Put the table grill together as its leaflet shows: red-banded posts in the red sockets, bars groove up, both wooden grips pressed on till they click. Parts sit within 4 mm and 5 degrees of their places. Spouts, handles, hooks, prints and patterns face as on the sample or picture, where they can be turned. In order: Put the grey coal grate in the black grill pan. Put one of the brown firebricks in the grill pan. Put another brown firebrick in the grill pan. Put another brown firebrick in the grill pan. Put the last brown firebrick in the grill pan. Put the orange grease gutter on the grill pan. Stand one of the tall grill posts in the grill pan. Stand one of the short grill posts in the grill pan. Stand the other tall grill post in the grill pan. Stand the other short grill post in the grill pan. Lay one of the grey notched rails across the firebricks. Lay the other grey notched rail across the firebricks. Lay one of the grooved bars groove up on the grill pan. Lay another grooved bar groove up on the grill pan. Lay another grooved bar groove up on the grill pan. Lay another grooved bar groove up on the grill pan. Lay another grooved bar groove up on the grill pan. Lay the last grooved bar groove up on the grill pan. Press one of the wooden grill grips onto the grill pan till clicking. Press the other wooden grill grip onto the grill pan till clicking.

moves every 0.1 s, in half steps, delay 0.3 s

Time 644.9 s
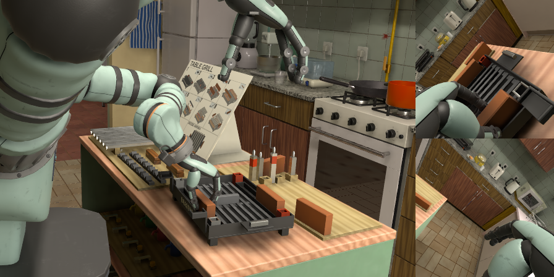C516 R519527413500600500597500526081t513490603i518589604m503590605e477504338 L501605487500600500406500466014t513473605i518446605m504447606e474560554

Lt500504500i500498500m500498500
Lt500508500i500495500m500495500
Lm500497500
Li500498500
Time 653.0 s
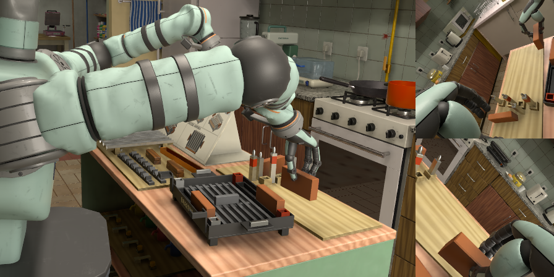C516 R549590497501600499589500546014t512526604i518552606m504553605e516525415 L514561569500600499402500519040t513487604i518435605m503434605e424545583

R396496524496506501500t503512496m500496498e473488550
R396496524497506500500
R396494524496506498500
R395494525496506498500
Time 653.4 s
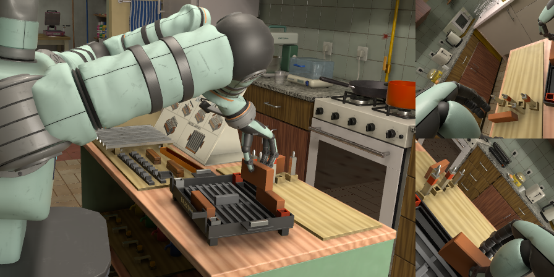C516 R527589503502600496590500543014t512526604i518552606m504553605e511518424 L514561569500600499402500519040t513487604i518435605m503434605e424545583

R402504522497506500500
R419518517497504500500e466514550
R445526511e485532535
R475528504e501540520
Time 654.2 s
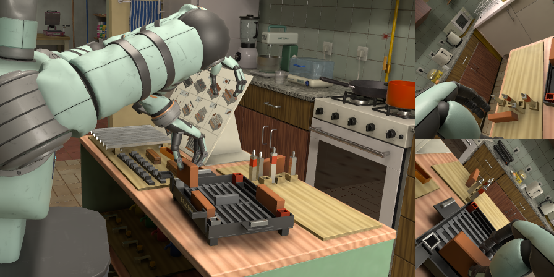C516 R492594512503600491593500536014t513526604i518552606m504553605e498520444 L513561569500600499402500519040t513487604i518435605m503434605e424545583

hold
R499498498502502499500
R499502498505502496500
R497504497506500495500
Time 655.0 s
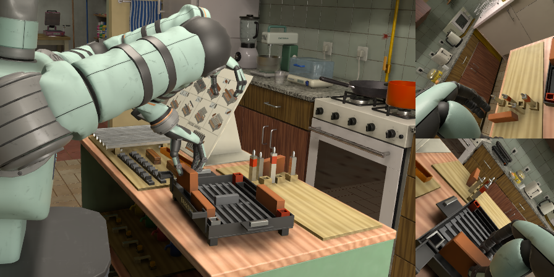C516 R492597512505600494593497536014t513526605i518552606m504553605e498522445 L514561569500600499402500519040t513487604i518435605m503434605e424545583

R497506497
R497508497
R500508497
R499504498
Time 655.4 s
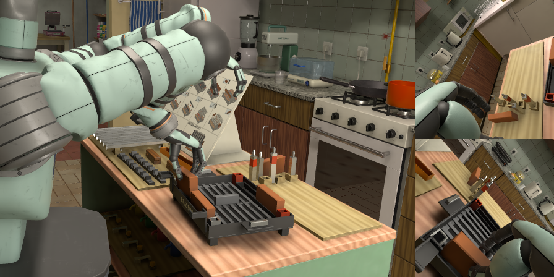C516 R492599512505600494593497536014t513526605i518552606m504553605e498523445 L514561569500600499402500519040t513487604i518435605m503434605e424545583

R496500501e503516503
R497500500502500499500
R499504496507500502500
R499504493511500504500
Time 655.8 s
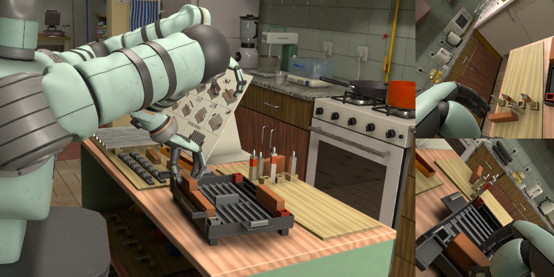C516 R492601512505600494593497536014t513526605i518552606m504553605e498524446 L514561569500600499402500519040t513487604i518435605m503434605e424545583

R501506492511500504500
R501506492508500504500
R499506496
R499504498502500499500
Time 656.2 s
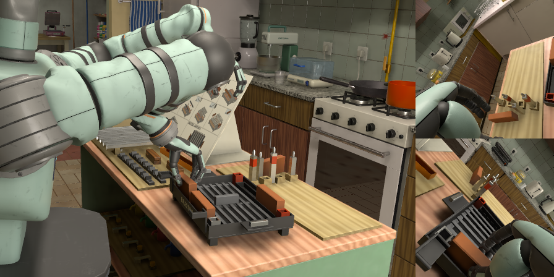C516 R492603512504600499593497536014t513526605i518552606m504553605e500527444 L514561569500600499402500519040t513487604i518435605m503434605e424545583

hold
hold
R499498496
hold
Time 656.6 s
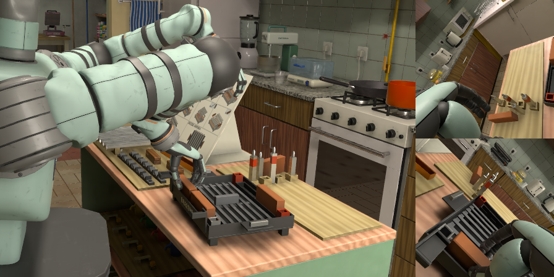C516 R492604512503600502593497536014t513526605i518552605m504553605e502529443 L514561569500600499402500519040t513487604i518435605m503434605e424545583

Rt500506498i500496499m500499499
Rt499500500i500499500m500499500
Rt500499500i500501500m500501500
Rt500498500i500502500m500502500
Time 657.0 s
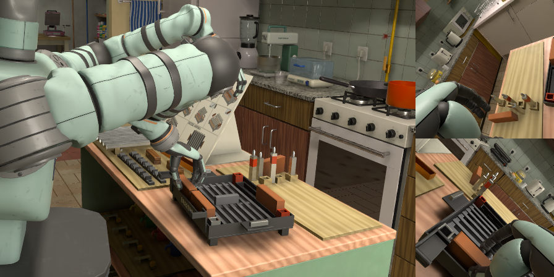C516 R492605512503600502593496536014t513526605i518552605m504553605e502529443 L514561569500600499402500519040t513487604i518435605m503434605e424545583

Rt500498500i500502500m500503500
Rt500497500i500503500m500503500
Rt500497500i500503500m500503500
Ri500504500m500501500
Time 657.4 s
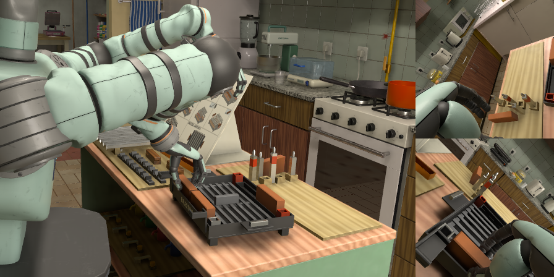C516 R492605512503600502593496536018t513524605i518554606m504554605e502529443 L514561569500600499402500519040t513487604i518435605m503434605e424545583

Ri500502500
Rm500500501
R499488498
R499472498
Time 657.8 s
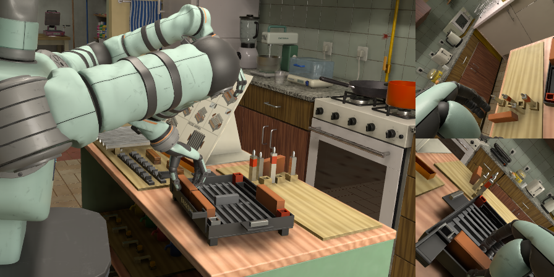C516 R492605512503600502593496536024t513521605i518557606m504557605e502529443 L514561569500600499402500519040t513487604i518435605m503434605e424545583

R497448497m500501500
R497426497
R497414497
R499408498e495452481
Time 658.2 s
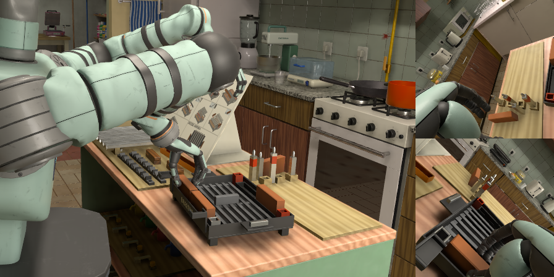C516 R492601512503600503593496536024t513521605i518558606m504557606e502527443 L514561569500600499402500519040t513487604i518435605m503434605e424545583

R500406497e493456482
R500406497e489454483
R497406497e486454483
R497408497
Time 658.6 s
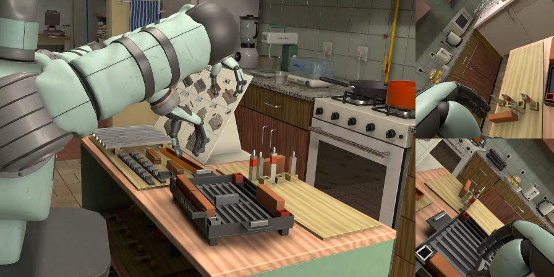C516 R492582512503600503593496536025t513521605i518558606m504558605e501516439 L514561569500600499402500519040t513487604i518435605m503434605e424545583

R499408498
R499406498
R497408497
R497410497
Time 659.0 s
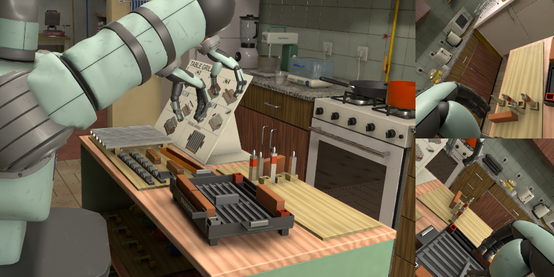C516 R492562512503600503593496536025t513521605i518558606m504558605e498505434 L514561569500600499402500519040t513487604i518435605m503434605e424545583

R499424496
R499446496
R499466498
hold
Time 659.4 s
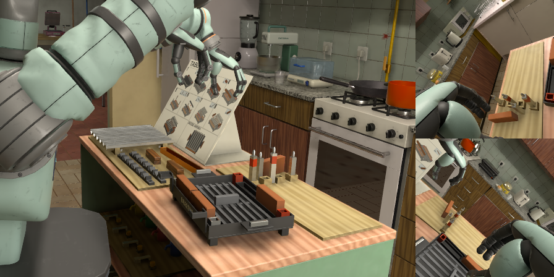C516 R492543512503600502593496536025t513521605i518558606m504558605e493496431 L514561569500600499402500519040t513487604i518435605m503434605e424545583

hold
hold
hold
hold
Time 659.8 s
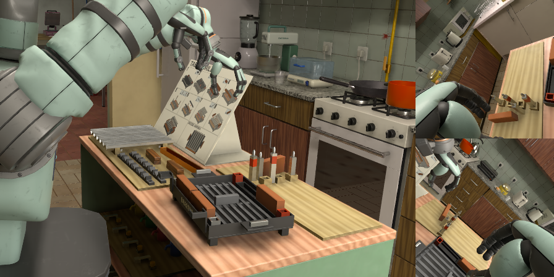C516 R492537512503600502593496536025t513521605i518558606m504558605e490492430 L514561569500600499402500519040t513487604i518435605m503434605e424545583

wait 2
B500502501
B500507502
B499515503
B498523505
B498531508
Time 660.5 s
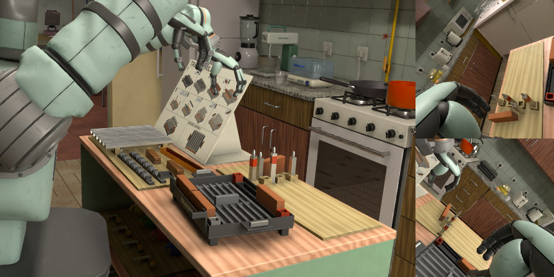C516 R492537512503600503593496536025t513521605i518558606m504558605e490492430 L513561569500600499402500519040t513487604i518435605m503434605e424545584

B498538510
B497544511
B497549512
B496554514
